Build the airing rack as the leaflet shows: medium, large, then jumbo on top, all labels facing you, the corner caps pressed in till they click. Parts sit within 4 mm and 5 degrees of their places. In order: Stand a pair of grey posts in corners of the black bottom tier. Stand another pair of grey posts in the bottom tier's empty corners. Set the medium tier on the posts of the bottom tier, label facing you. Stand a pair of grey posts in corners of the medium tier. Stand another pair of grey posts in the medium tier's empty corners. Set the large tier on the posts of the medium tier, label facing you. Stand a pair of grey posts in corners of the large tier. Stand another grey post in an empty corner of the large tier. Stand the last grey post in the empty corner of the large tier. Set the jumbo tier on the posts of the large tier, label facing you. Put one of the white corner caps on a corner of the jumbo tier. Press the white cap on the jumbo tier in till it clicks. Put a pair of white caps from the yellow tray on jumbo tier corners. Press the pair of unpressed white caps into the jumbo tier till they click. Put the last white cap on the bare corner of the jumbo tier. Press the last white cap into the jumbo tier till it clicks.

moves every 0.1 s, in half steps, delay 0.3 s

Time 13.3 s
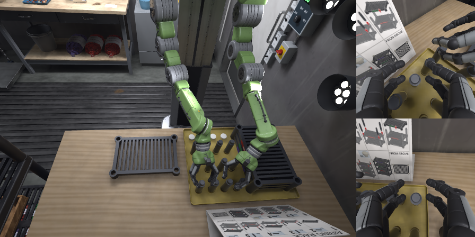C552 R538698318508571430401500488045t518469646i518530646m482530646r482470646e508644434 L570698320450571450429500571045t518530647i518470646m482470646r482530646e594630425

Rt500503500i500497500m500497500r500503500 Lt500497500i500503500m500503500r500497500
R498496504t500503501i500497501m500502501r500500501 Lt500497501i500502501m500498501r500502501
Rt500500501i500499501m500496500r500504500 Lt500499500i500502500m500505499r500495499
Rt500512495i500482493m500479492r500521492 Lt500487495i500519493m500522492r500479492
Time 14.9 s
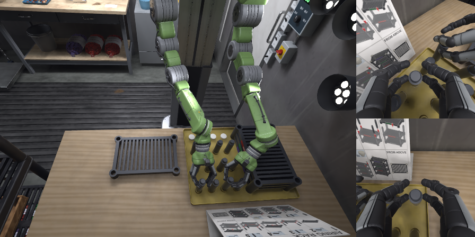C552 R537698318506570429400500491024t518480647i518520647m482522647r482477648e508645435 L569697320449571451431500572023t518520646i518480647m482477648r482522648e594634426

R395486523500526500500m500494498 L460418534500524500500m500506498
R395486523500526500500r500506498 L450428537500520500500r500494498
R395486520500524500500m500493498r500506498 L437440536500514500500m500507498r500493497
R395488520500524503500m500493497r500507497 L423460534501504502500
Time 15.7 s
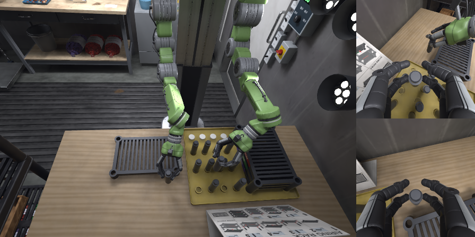C552 R496692325483571431403500524024t518480647i518520647m482522648r482478647e496649445 L550669333439571464450500587023t518520646i518480647m482478647r482522647e589627433

R397496521501526502500 L413530519500476500500m500508497
R398496520501526502500m500492498r500509498 L417538519498476501500r500491497
R397496521498528501500m500491498r500510497 L423548520498478501500m500509497
R397498521498528501500 L431558518500480500500m500509498r500490497
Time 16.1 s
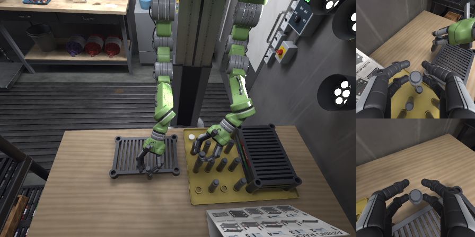C552 R473691330471571436409501542024t518480647i518520647m482522646r482478647e491650447 L531671338444571457439500579023t518520646i518480647m482478647r482522647e581631441

R398498520501526502500r500510497 L446564515500484500500
R404502521501524502500 L464562512498488501500m500510498
R414506518500524500500m500490497r500511497 L482552506r500490497
R435508516500518500500 L495534504500498500500r500489497
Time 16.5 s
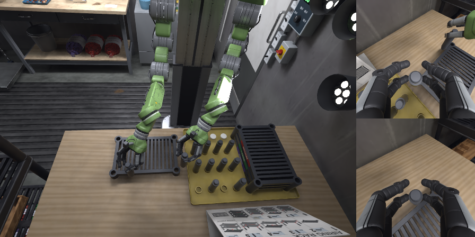C552 R450691334459570442419501559024t518480647i518520647m482522647r482478647e486649447 L514681341452571448427500568023t518520646i518480647m482478646r482522647e574634445

R458506511498512501500m500489497 L501518504m500511497
R480508507 L502508503
R495506504501502502500r500512497 L504502502r500489497
R500502503m500488497 L504500502m500512496r500488497
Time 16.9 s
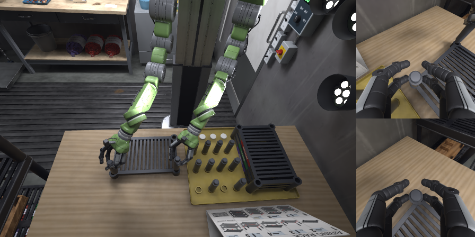C552 R431692337450571450430500571024t518480647i518520647m482522647r482479647e481648444 L508693342455571446423500564023t518520646i518480647m482478647r482522647e571638445

Rr500512496
hold
Lm500512496
Rm500487496r500512496 Lm500513496
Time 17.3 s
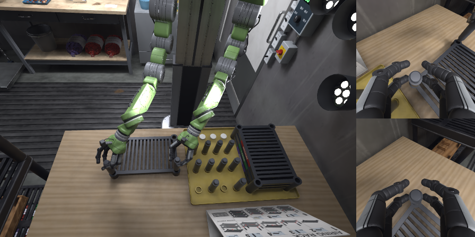C552 R428694338448571452432500573024t518480647i518520647m482522647r482479647e480648443 L509694342455571446423500564023t518520646i518480647m482478647r482521647e571638445

Rr500513496 Lr500487496
hold
Rm500486496 Lr500486496
Rm500486495
Rr500513495 Lm500514496
R504496502m500485495
R507496502r500514495 L504498502
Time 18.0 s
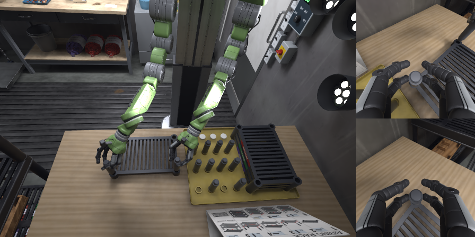C552 R428694338448571452432500573024t518480647i518520647m482522647r482479647e480648443 L509694342455571446423500564023t518520646i518480647m482479647r482521647e571638445

Lm500515495r500485495
Rm500485495 L504498502
Rr500515495
hold
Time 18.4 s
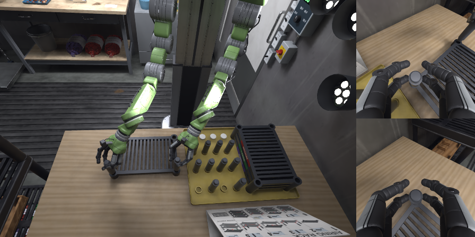C552 R429694338448571452432500573024t518480647i518520647m482521647r482479647e480648443 L509694342455571446423500564023t518520646i518480647m482479647r482521647e571638445

Rm500484495
R502506503 L504504502m500516495r500484495
R502514503r500516495 L504512502m500516494
R502520503 L503518500
R502520503t500498500i500502500m500486495r500514495 L501520502t500502500i500498500m500514494r500486495
R502518503 L502518503
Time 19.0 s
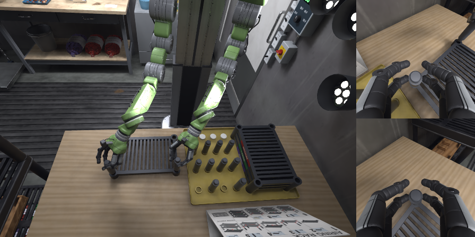C552 R429695338448571452432500573024t518480647i518520647m482521647r482479647e480649443 L509695342455571446423500564023t518520646i518480647m482479647r482521647e571638445

R502516503 L502516503i500498500
R502508503
Rm500487495 Lm500514495r500487495
L502498503
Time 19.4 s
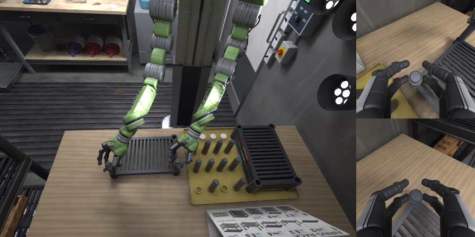C552 R429699338448571452432500573026t518479647i518521647m482521647r482479647e480650443 L509699342455571446423500564026t518521647i518479647m482479646r482521647e571639444

hold
R501498502t500498500i500503500m500489495r500511495 Lt500503500i500497500m500511496r500490495
Rt500492500i500508500m500496496r500504496 Lt500508500i500492500m500504497r500497496
Rt500487500i500514500m500503497r500496497 Lt500514500i500487500m500496498r500504498
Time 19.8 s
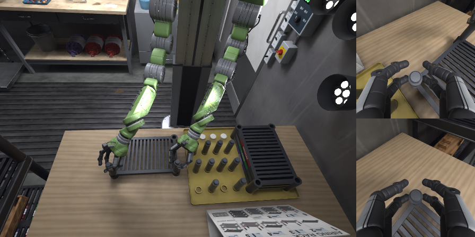C552 R429701338448571452432500573028t518478647i518522647m482521646r482479647e480650443 L509700342455571446423500564027t518522647i518478647m482479646r482521646e571640444

Rt500486500i500515500m500510499r500490499 Lt500514500i500485500m500490499r500510499
Rt500490500m500512500r500488500 Lm500487500r500512500
Rm500513502r500487502 Li500494500m500487502r500513502
Rm500510502r500491502 Lm500491502r500509502
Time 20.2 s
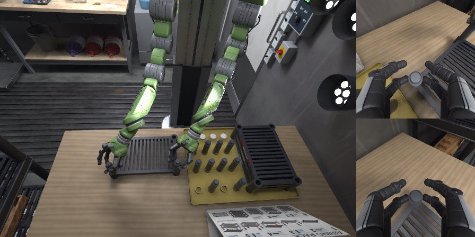C552 R429701338448571452432500573042t518471647i518528647m482522644r482477644e480650443 L509700342455571446423500564042t518529647i518471647m482478645r482523644e571640444

Rm500506502r500494502 Lm500494501
hold
hold
R502482503 L501488502r500501500
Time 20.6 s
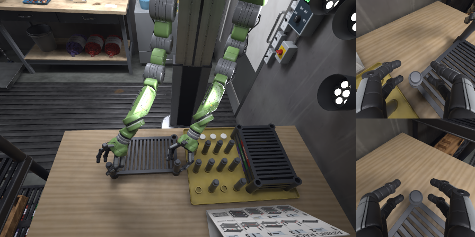C552 R429701338448571452432500573062t518461647i518539647m482536646r482464646e480650443 L509700342455571446423500564061t518539647i518461647m482464646r482536646e571640444

R502464503 L501474502
R504452502502500503500 L504458502502500503500
R510452500504500505500 L507452502505500506500
R532462496504494505500 L512460499506500508500
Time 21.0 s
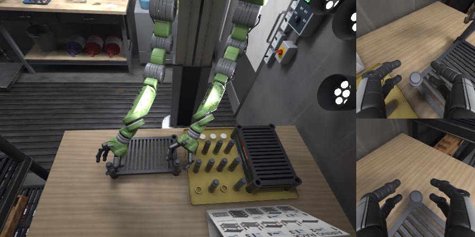C552 R429699338448571452432500573062t518461647i518539647m482539647r482461647e480650443 L509699341455571446423500564061t518539647i518461647m482461646r482538646e571640444

R557476493505488504500t500503500i500497500m500497500r500503500 L521474495505500506500t500497500i500503500m500503500r500497500
R583486488503484500500t500505500i500495500m500495500r500505500 L542486489t500495500i500505500m500505500r500495500
R601486485500480500500t500505500m500495500r500505500 L564492485501502502500t500495500
R608490488499476498500t500505500i500495500m500495500r500505500 L580496481500504500500t500495500i500505500m500505500r500495500
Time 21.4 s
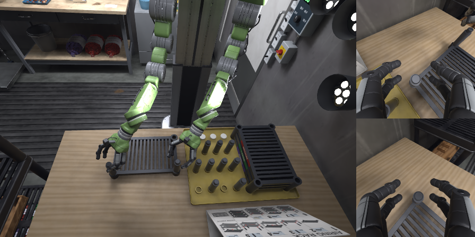C552 R433690337448570452430496571062t518461647i518539647m482539647r482461647e481648443 L510690341452571448423495564061t518539647i518461647m482461646r482539646e572637444

R607490486499476498500t500501500i500499500m500499500r500501500 L586498479498504497500t500496500i500505500m500505500r500495500
R607494486499478498500t500508498i500488498m500488498r500512498 L589498479496504495500t500496499i500506499m500505499r500495499
R607494486498478497500t500502500i500498500m500498500r500503500 L589500479496502495500t500489497i500516496m500515497r500485497
R607496486498476497500t500507499i500491499m500491499r500509499 L588500478498502497500t500498500i500503500m500502500r500498500
